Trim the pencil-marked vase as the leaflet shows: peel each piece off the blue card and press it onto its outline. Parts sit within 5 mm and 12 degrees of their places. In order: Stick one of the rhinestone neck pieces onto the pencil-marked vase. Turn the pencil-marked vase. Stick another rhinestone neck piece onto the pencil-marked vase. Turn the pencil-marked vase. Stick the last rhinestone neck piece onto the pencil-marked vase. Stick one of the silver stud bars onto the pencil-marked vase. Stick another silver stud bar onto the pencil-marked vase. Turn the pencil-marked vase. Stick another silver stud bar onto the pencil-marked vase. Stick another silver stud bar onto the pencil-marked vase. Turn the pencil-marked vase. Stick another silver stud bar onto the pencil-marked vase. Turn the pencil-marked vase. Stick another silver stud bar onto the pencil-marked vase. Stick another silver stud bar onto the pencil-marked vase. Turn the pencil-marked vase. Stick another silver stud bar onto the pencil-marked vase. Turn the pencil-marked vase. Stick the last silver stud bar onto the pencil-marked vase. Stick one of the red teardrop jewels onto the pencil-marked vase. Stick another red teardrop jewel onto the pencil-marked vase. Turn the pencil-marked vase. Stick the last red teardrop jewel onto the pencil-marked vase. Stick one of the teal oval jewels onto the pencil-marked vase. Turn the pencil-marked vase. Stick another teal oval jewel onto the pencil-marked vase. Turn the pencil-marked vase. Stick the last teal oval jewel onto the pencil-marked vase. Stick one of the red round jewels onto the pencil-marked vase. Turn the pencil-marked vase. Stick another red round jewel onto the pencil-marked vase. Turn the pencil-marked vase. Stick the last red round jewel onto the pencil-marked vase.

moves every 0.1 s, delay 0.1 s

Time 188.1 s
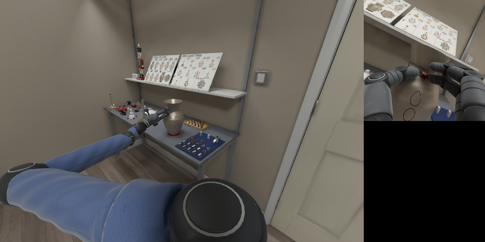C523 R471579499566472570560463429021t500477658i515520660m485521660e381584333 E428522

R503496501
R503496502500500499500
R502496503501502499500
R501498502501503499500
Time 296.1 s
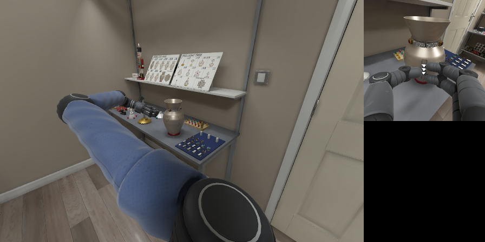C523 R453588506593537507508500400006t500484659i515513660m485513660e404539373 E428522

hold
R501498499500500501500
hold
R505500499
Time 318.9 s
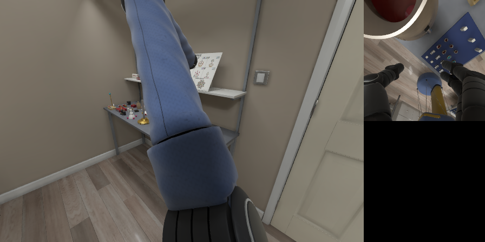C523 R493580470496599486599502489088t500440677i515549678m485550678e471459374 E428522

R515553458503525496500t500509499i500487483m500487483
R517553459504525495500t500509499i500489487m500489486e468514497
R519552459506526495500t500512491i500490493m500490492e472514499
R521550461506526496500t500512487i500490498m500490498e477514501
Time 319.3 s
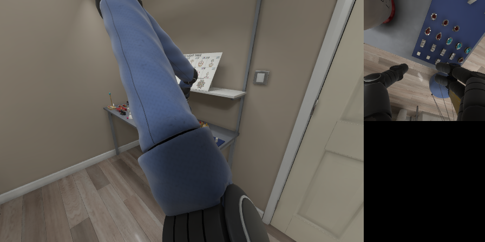C523 R500603454497600492589499454059t500451676i515533661m485533661e456463370 E428522

R520540467506522496500t500512484i500488499m500487499e484514504
R516529476505516497500t500511490i500495500m500495500
R509513486503508498500t500508495i500495500m500495500
Rt500506499m500497500
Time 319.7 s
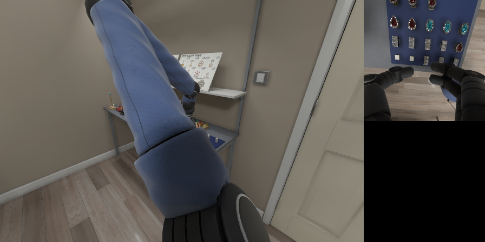C523 R507619442500600500572500431033t500467659i515522660m485523660e449467370 E428522

Rt500505500
R500498500500500500500t500506500
Rt500506500
Rt500505500
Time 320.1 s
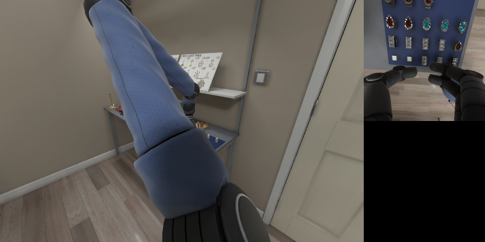C523 R507619441501600500572500430024t500473658i515520660m485520660e448467370 E428522

R501501500t500501500i500498500m500499500
R504510503t500501500i500499500m500500501
R507518505m500499500
R506518504t500502500i500501500m500501500
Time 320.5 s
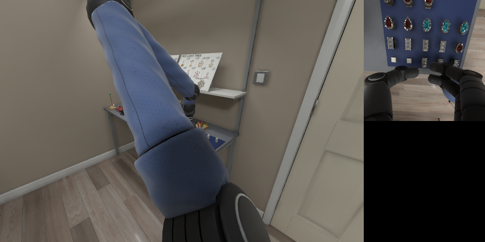C523 R508622443501600500572500430019t500477659i515519660m485519660e448469372 E428522

R503513502
R501506500
R501502499
hold
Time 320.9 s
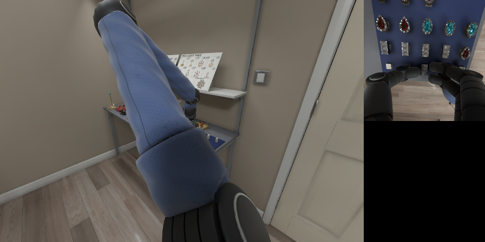C523 R509627444500600500572499430018t500479659i515520660m485520660e449473376 E428522

Rm500499500
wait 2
Rt500505500i500495500m500495500
hold
Ri500495500m500495500
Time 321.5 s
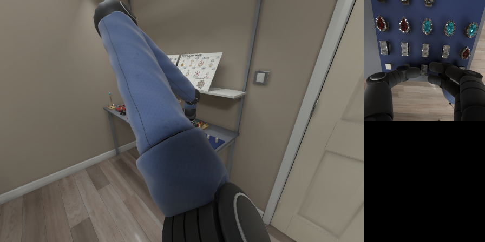C523 R509628444500600500572500430016t500480659i515519660m485518660e449473376 E428522

Rt500503500i500495500m500495500
Rt500503500i500495500m500495500
Rt500504500i500495500m500498500
R500499499t500501499i500499499m500498499
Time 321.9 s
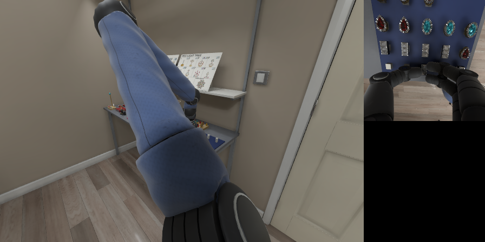C523 R509628444500600500572500430007t500484659i515513661m485513661e449473376 E428522

Rt500503497i500497497m500497497
Rt500505495i500495496m500495496
Rt500505496m500495497
R500498499
R500494498
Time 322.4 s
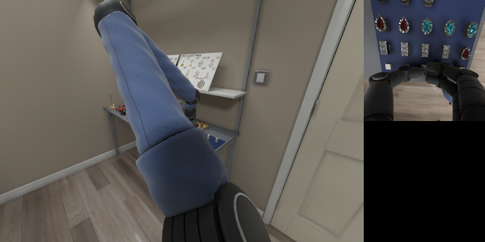C523 R509628444500600500572500430007t500484658i515513660m485513660e449473376 E428522

R500489497
R498482495
R492476498500501498500e492492486
R479473512502502489500e465502475
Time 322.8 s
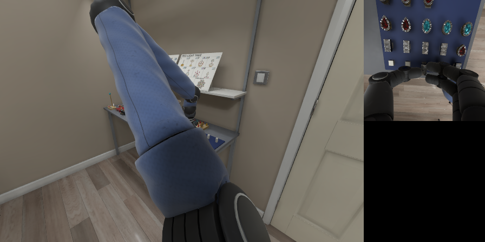C523 R509624443500600500572500430007t500484658i515513660m485513660e448471374 E428522

R465472527505503481500
R452471534508504475500
R447471533510505474500
R444472531512505475500e427548455
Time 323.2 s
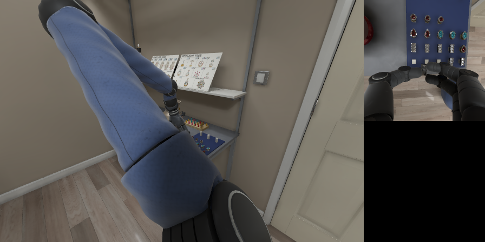C523 R494611454528596507566486426007t500484659i515513660m485513660e427476359 E428522

R443474530513504476500e436552459
R442475529515505476500e442558464
R443477530517506476500e449563472
R446479534518506477500e458568483
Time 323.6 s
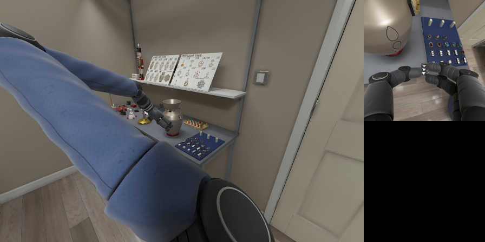C523 R471600467559578520554481418007t500484659i515513660m485513660e401495341 E428522

R452481539519507479500
R463483547521508480500
R475485550521509482500
R489490546517508487500
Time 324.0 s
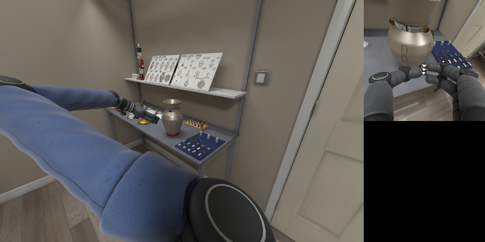C523 R454592485581551530539490409007t500484659i515513660m485513660e388521338 E428522

R498493535512505491500
R503494518507502495500
hold
hold
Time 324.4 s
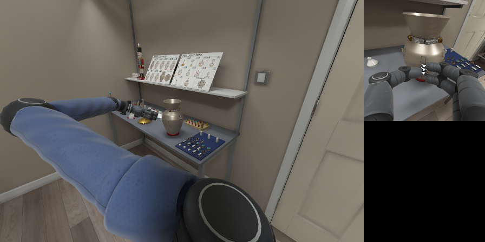C523 R452590496588538530532499405007t500484659i515513660m485513660e388537348 E428522

R502498499
hold
hold
R502498500
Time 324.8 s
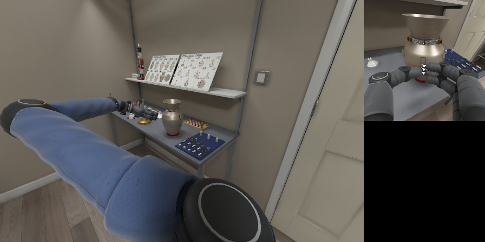C523 R452589497588537530533500405007t500484659i515513660m485513660e388538348 E428522

R503498500
hold
R501498499
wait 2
R508499503500501500500
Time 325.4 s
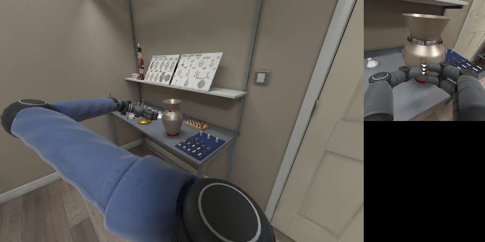C523 R452589497588537530533500406007t500484659i515513660m485513660e388538349 E428522

R516500507500502500500
R518502507
R514503504
R510502501
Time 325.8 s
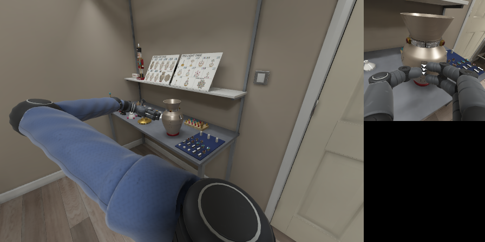C523 R456590499588537529531500405007t500484659i515513660m485513660e390539352 E428522

R507500501
R504499500
hold
hold
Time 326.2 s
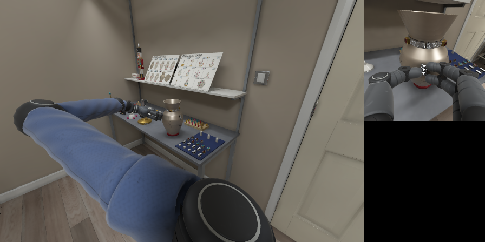C523 R460592501588537529531500405007t500484658i515513660m485513660e390539353 E428522

hold
hold
R503499499
R504500500
hold
hold
hold
R501498499
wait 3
R501498499
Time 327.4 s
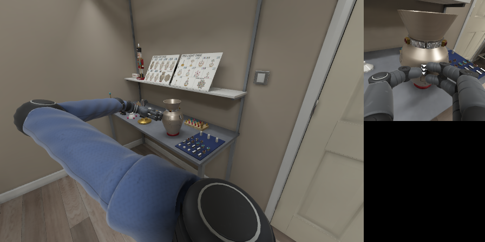C523 R460592501588537529531500405007t500484658i515513660m485513660e390540354 E428522

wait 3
R502499499t500504498i500497499m500497498
R503499499501500500500t500501500i500499500m500499500
R504500499t500499500i500501500m500501500
R502499499500500500500t500497500i500503500m500503500
R498497498t500496500i500504500m500504500
R493495496t500496500i500505500m500505500
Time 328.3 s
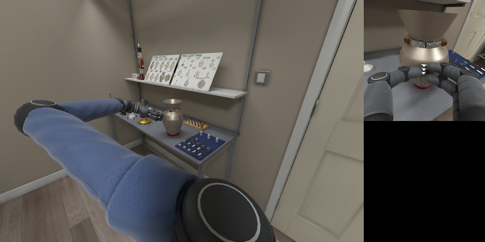C523 R461592501588537529531500405009t500482658i515514660m485514660e390540354 E428522

R485491493t500498500m500504500
R481489490499500500500
R487490480496499503500
R499494468493499507500
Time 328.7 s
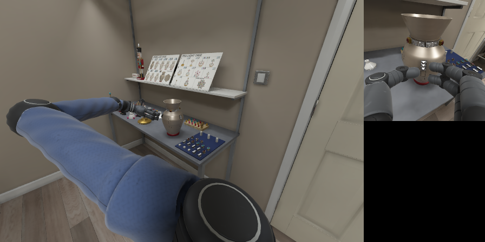C523 R454589498588537529531499405017t500479658i515519660m485519660e389538351 E428522

R513497454489497514500
R525501446485496519500i500501500
R537507446484495521500
R545514452484495522500e530431499
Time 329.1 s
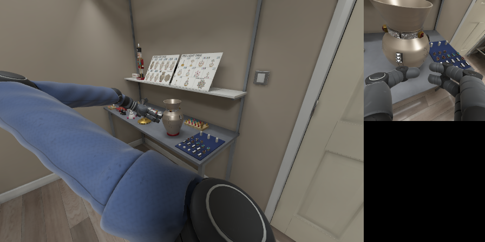C523 R461590479577559525538490408018t500479658i515519660m485519660e389518340 E428522

R550520459485495522500e537436511
R552521463487494522500e541443519
R553522464489494521500e543452524
R553522464490493520500e547457530
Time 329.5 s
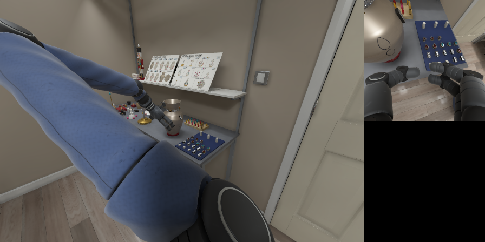C523 R478599464557580518548486414018t500479658i515520660m485519660e401493340 E428522

R553523463490492520500e551462534
R552523462491492520500e556466538
R551524461492492519500e560470541
R548522460493492518500
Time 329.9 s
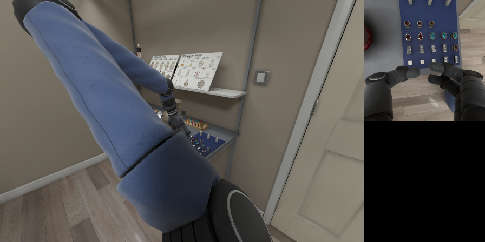C523 R501611447526596511563491423018t500479658i515520660m485519660e421476352 E428522

R539518465495492515500
R528513473496494512500
R515506484
R506501493499499502500
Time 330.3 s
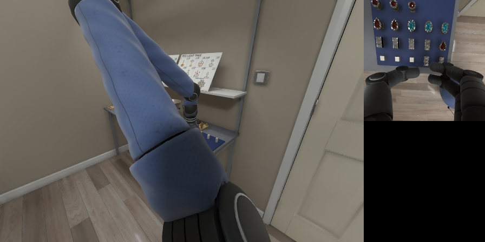C523 R514619434506600506571500430018t500479658i515520660m485519660e442467365 E428522

hold
hold
hold
hold
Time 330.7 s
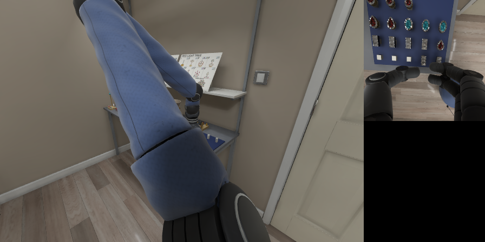C523 R515619433505600505572500430018t500479658i515520660m485519660e444467366 E428522

R500499499
R499498498
hold
hold
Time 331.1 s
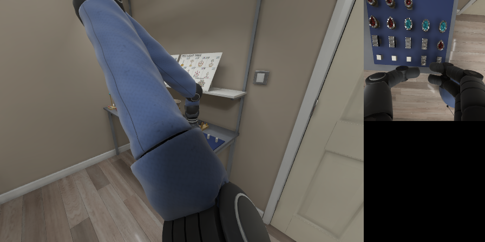C523 R514619433505600505572500430018t500479658i515520660m485519660e444467366 E428522

R501499499
hold
R502504502
R505514506499500500500e509511519
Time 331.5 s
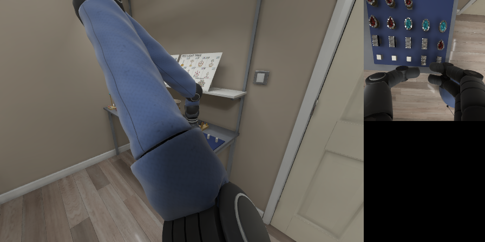C523 R515619433505600505572500430018t500479658i515520660m485519660e444467366 E428522

R507519508
R506517506
R503511501
R501505499
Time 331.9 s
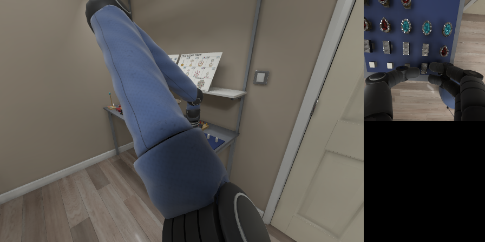C523 R517626436505600504572499430018t500479658i515520660m485519660e447471372 E428522

R501501499
hold
R501499499
hold
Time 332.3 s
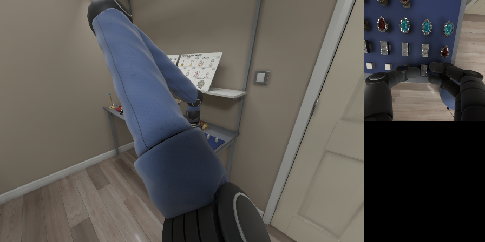C523 R517628436505600504572499430018t500479658i515520660m485519660e447472374 E428522

hold
Rt500505500i500495500m500495500
hold
Rm500495500
Rt500503500i500495500m500495500
Rt500498500m500495500
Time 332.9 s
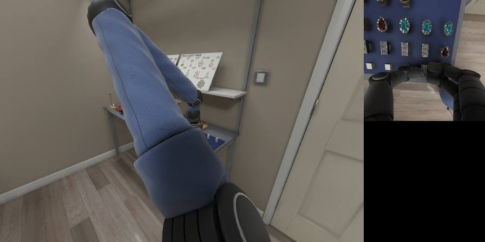C523 R517628436505600504572499430009t500483658i515515660m485515660e447472374 E428522

Ri500495500m500499500
Rt500501499i500500499m500499499
Rt500504498i500499498m500498498
Ri500498498m500497498
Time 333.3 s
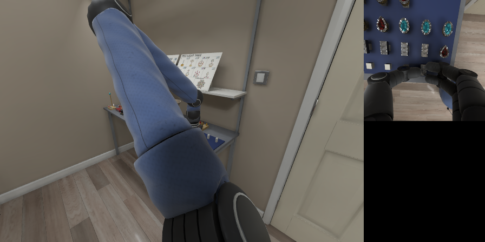C523 R517628436505600504572499430008t500482658i515512660m485513660e447472374 E428522

Rt500504499i500497499
R500496498t500505498m500496498
R499492498501500500500i500496499
R498486496t500506497m500495498
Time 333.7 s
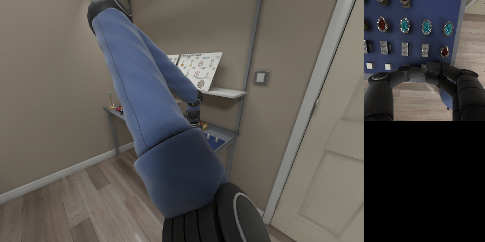C523 R517628436505600504572499430007t500483658i515513660m485513660e447472373 E428522

R496480493i500495498m500494498
R489478498502500496500
R481480511506501487500e451512470
R470484522509502480500
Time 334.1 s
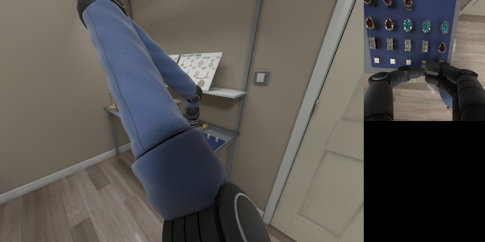C523 R515622434506600505571500430007t500483659i515512660m485512660e442469367 E428522

R461486527511503476500
R456489529513503475500e414560451
R451490530514503475500e421567451
R449491531515503475500e431573454
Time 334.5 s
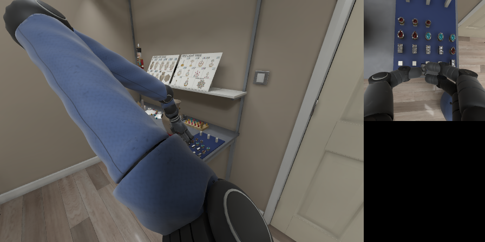C523 R501615446538591519567488426006t500483659i515512660m485512660e411484348 E428522

R446492533515503475500e441578460
R445494534515503476500e451582468
R446494535516503477500e460584475
R449495536517504477500e470586486
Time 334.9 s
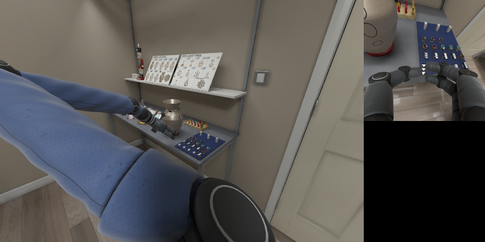C523 R483611459564571531559482421006t500483659i515512660m485512660e387513331 E428522

R452494537517504477500e479589496
R457493538518505477500e488590507
R464492539518505478500t500507496
R472491540518506478500
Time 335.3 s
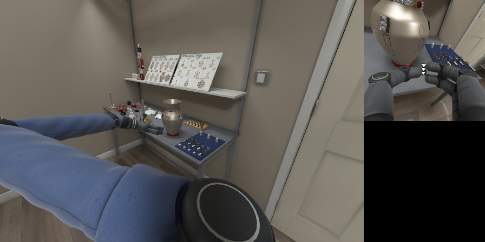C523 R460607476585534539546485413006t500483659i515512660m485512660e378546327 E428522

R480489541519507478500
R488489538517506480500
R496489531514505484500
R501490519510503489500
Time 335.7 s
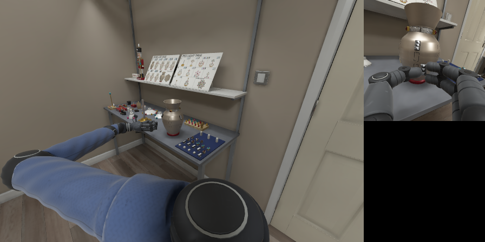C523 R451603492594499534534495406006t500483659i515512660m485512661e383579340 E428522

R503493508
Rt500506496i500496498m500496497
Rt500505497i500497499m500496498
hold
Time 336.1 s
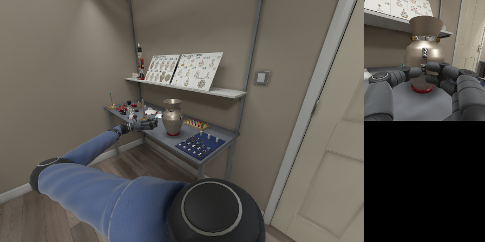C523 R450601497594488531531500405006t500483659i515512660m485512661e388590346 E428522

hold
R511498503
R521497507500500499500
R523497507
